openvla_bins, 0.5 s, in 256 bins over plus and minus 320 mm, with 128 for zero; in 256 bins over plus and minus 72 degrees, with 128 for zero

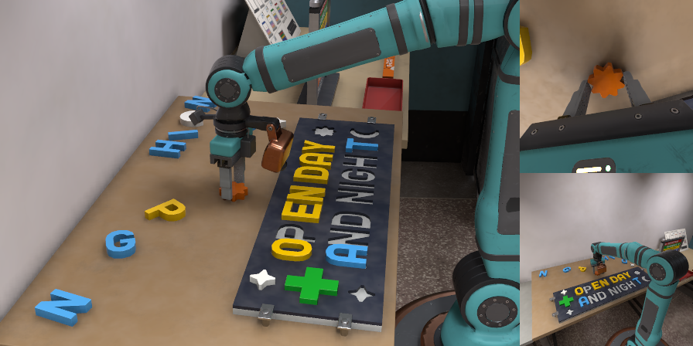R -54 26 1436, 1 88 47, 35 -44 82, 54. Base. Camera 718, 0 -88 -47

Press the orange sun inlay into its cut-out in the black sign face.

136 105 128 128 137 133 104 128 128 128
